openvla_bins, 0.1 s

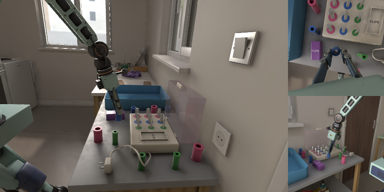R -124 60 747, 21 86 46, 49 32 -81, 31. Base. Camera 415, 5 -94 -32

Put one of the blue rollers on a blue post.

140 116 123 128 130 129 46 128 128 128
